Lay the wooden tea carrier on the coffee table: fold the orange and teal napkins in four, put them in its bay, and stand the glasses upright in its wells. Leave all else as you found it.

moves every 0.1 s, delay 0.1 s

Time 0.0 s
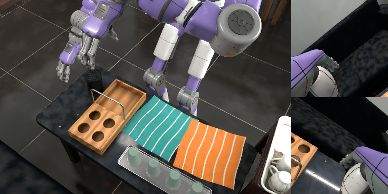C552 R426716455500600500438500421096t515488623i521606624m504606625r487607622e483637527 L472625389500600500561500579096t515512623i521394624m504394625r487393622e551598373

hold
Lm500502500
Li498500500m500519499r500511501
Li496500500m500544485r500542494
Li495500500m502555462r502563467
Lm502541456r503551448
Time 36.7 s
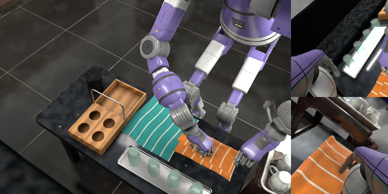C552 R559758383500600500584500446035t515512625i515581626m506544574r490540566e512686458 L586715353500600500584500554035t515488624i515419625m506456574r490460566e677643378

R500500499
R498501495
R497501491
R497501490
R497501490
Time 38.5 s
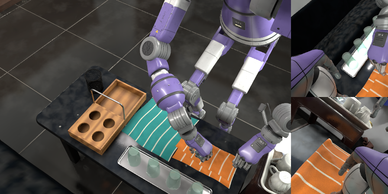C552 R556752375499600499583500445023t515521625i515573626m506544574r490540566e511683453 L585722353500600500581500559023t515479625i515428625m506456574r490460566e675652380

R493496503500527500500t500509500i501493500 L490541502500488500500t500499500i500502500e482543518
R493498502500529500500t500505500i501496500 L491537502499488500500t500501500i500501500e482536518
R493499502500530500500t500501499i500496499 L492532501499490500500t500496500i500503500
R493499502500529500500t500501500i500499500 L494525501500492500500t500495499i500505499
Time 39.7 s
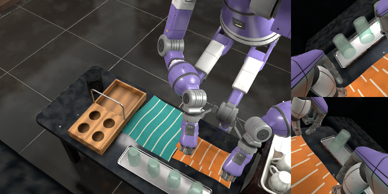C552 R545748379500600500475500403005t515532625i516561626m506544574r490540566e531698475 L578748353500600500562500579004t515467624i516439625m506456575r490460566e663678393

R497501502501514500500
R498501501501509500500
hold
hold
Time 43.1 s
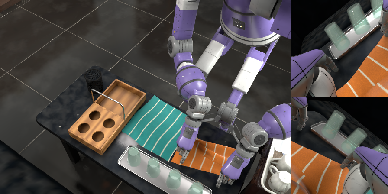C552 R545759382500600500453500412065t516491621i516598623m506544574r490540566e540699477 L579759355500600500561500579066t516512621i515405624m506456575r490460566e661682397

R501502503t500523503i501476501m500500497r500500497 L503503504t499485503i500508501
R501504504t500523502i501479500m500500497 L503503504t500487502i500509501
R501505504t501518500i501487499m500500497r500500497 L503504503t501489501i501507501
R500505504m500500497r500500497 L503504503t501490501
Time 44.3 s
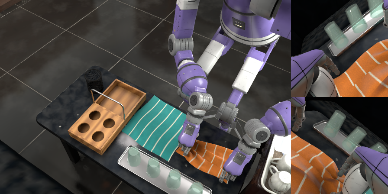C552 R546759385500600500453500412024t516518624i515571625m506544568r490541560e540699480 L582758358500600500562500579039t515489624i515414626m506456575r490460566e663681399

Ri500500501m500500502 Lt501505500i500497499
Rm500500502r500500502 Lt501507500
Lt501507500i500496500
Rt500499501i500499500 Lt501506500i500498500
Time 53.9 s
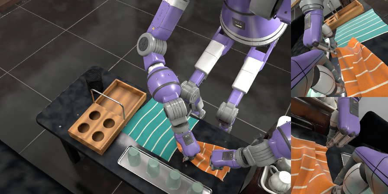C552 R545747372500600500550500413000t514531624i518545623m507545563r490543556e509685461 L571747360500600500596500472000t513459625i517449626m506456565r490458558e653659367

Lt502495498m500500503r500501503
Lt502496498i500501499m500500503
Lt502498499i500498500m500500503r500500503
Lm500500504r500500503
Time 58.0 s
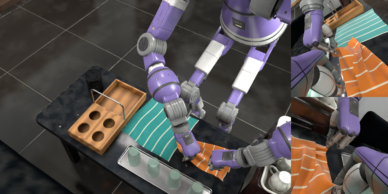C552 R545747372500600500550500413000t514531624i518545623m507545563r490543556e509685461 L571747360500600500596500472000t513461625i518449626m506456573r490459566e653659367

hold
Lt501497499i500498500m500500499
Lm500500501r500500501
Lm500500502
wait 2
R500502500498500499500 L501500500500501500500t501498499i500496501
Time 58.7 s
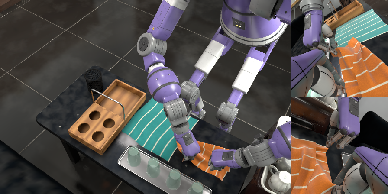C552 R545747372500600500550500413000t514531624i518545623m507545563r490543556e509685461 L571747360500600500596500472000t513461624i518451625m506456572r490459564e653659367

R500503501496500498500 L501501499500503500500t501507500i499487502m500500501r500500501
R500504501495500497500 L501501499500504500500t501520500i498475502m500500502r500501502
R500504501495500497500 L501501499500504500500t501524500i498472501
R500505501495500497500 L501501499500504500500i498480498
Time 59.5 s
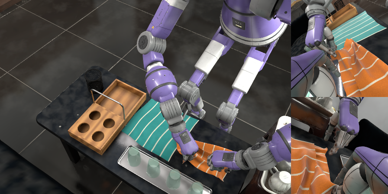C552 R545751372508599487549485414000t514531624i518545623m507545563r490543556e508687466 L572748360500600500593500463032t514486624i515421626m506456574r490460566e652660367

R500504501495500497500 L502501499500504500500
R500504501496500498500 L501501499500503500500
R500503501497500498500 L501501500500502500500t500499500
R500502501497500498500 L501501500500502500500
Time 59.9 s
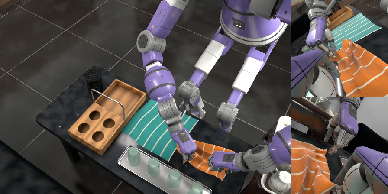C552 R545752372511597481549477416000t514531624i518545623m507545563r490543556e508688468 L572749359500600500591500458031t515485624i515421626m506456574r490460566e651661367

R500502501 L501501499500502500500
R500502500498500499500 L500500499500502500500
R500502500498500499500 L500500500
L500500500500501500500
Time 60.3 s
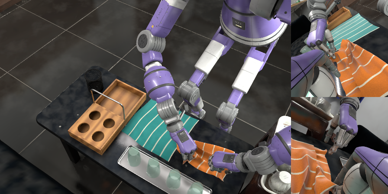C552 R546753372513596477548473416000t514531624i518544623m507545563r490543556e508688469 L573749359500600500590500456031t515484624i515422626m506456574r490460566e651661367

hold
hold
hold
hold
L500506500
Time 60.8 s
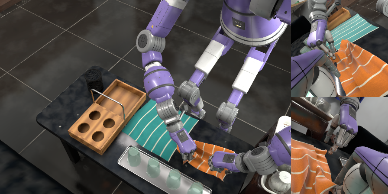C552 R545754372514596476548472417000t514531624i518544623m507545563r490543556e508688469 L573749359500600500589500455031t515484624i515422626m506456574r490460566e650661367

L500514500
L500517501
L500515500
L501512500
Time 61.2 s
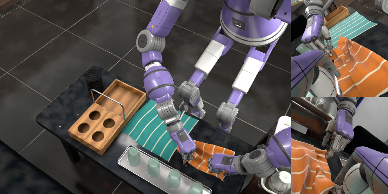C552 R545754372514596476548473417000t514531624i518544623m507545563r490543556e508688469 L573754359500600500589500455031t515484624i515422626m506456574r490460566e649664368

L501511500500500499500
L500509500
L500506500
L500505500
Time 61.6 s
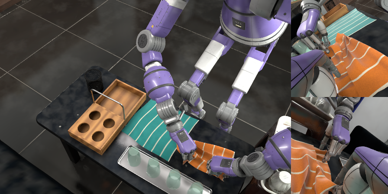C552 R545754372514596476548472417000t514531624i518544623m507545563r490543556e508688469 L573758359500600500589500455030t515484624i515422626m506456574r490460566e646667369

hold
L501504500
Li499499500
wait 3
Lt501497500i500503500
L500503500t501495500i500505500
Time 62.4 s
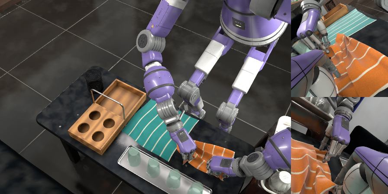C552 R545753372514596476548472417000t513531624i518544623m507545563r490543556e508688469 L572758359500600501589500455030t515484624i515423625m506456574r490460566e646667370

L499503501
L498504501t500496500i500505500
L498504501t500496500i500505500
L498504501i500504500
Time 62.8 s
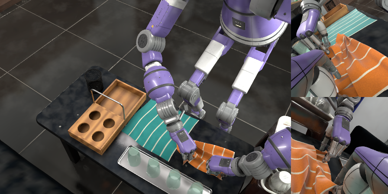C552 R545753372514596476548472417000t513531624i518544623m507545563r490543556e508688469 L571758360500600500589500455025t515481624i515427625m506456574r490460566e646667370

L498503501t500496500i500504500
L499503501t500495500i500504500
L498504501t500495500i500504500
L498504502t500495500i500504500
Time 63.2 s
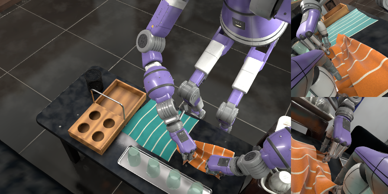C552 R545754372514596476548472417000t513531624i518544623m507545563r490543556e508688469 L570758360500600500589500455019t515478625i515431625m506456574r490460566e645668369

L498504502t500494500i500504500
L498503502
L498504502t500493499i500504500
L498504502t500493499
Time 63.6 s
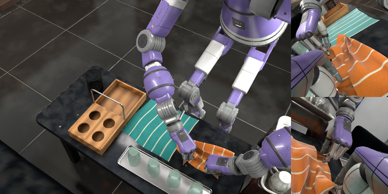C552 R545754372514596476548472417000t513531624i518544623m507545563r490543556e508688469 L569758360501600500589499455015t515476625i516436625m506456574r490460566e645668369

L497503503i500503500
L498503503t500495500i500503501
L498503502t500496500i500503501
Lt500495500i500503501
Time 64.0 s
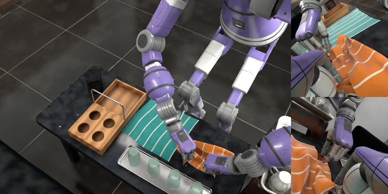C552 R545754372514596476548472417000t513531624i518544623m507545563r490543556e508688469 L568758361500600500589500455007t515471624i516441625m506456574r490460566e644668369

Lt500495500i500504500
L501504501t500495500i501505500
Lt500495500i501505500
Lt500494500i501506500
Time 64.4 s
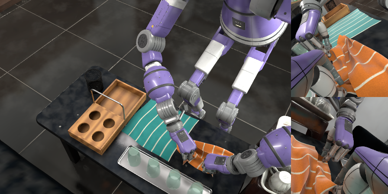C552 R545753372514596476548472417000t513531624i518544623m507545563r490543556e508688469 L567758361500600500589500455000t515466625i516445626m506456574r490460566e644668369

R500499500 L502501501t500494499i501506498
R500494500 L502493501t500493499i501506498
R500489500 L500484501t501493500i501505499
R500487500 L500479500t501494498
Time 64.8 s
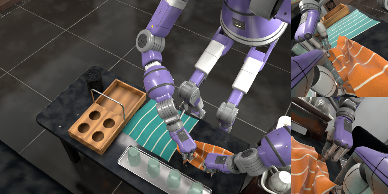C552 R545752372514596476548472417000t513531624i518544623m507545563r490543556e508688470 L568756361501600500589500455000t514463625i517447626m506456574r490460566e645668369

R500489500 L500480499t502487496i502512496m500500498r500499498
R500491500 L500484499t502481492i503519492m500500497r500500497
R501493500 L500488500i503519492m500500497r500500497
Lt502480493m500500497r500500497
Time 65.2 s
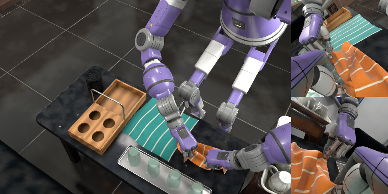C552 R545747372514596476548472417000t513531624i518544623m507545563r490543556e506688471 L568749361501600500589499455000t514462625i516448626m506456572r490460564e648663367

L500498500m500500497r500500497
R500500500 Lm500500497r500500497
Lm500500497r500499497
Lm500500497r500499497
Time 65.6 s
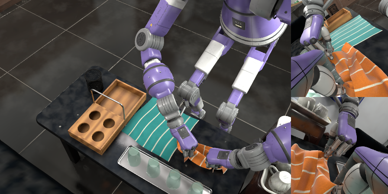C552 R546747372514596476548473417000t513531624i518544623m507545563r490543556e506688471 L568748361501600500589500455000t514462625i516447626m506456568r490460560e648662367

Lm500500497r500499497
Lm500500497r500499498
hold
Lm500499498r500499499
Lr500499499
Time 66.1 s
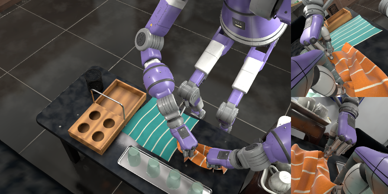C552 R545747372514596476548472417000t513531624i518544623m507545563r490543556e506688471 L568748361501600500589500455000t514462625i516447626m506456564r490458556e648662367

hold
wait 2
R500485499501498501500 L500485499501495503500
R501471499503497502500 L501470498502491507500
R500464499504497503500 L502463497502489508500
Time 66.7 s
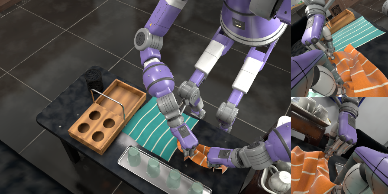C552 R546742372513596477550474417000t513531624i518544623m507545563r490543556e506687471 L568743361497600501591503459000t514462625i516447626m506455563r490457556e650661367

R500463498504497503500t503517495 L502463496503488508500e523477500
R499463497504497502500 L500462495503488508500
R499464496504497502500 L499463494503490507500
R497462495503499501500 L497463493
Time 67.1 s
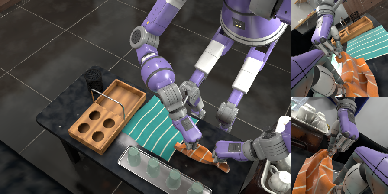C552 R545727371510598484554481418000t513531624i518544623m507545563r490543556e501683468 L568727359485599503596515476000t514462625i516447626m506455563r490457556e660652367

R496464494501502500500e490487489 L495464492501500502500
R494465492500503500500 L493464490500503501500
R494465492500502500500 L493466490500503500500
R494467492500502500500 L493467490500503500500
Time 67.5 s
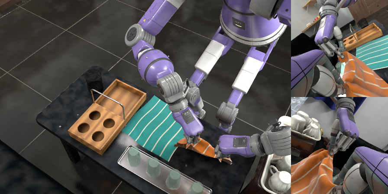C552 R543711369509598485552482417000t513531624i518544623m507545563r490543556e497678463 L565711356483598504595518476000t514462625i516447626m506455563r490457556e663646366

R494469492500502500500 L493469490
R495476494501502500500 L494476492500502499500
R496482496 L495482494
R498490498500501500500 L498491497
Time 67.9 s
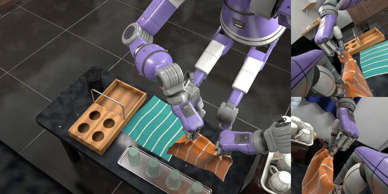C552 R541699366509598485550483415000t513531624i518544623m507545563r490543556e495674459 L563699352483599504595517473000t514462625i516447626m506455563r490457556e661643364

R500497499 L500497500
hold
hold
hold
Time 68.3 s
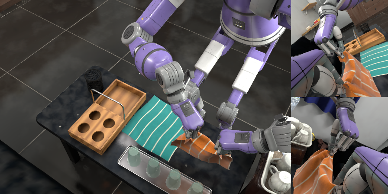C552 R541698365509598485549483415000t513531624i518544623m507545563r490543556e494673458 L563698352483599505595517473000t514462625i516447626m506455563r490457556e661643364

hold
hold
hold
hold
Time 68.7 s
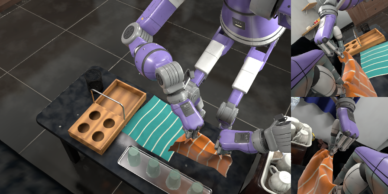C552 R541698365509598485549482415000t513531624i518544623m507545563r490543556e494673458 L562698352483599505595517473000t514462625i516447626m506455563r490457556e661643364

hold
hold
hold
hold
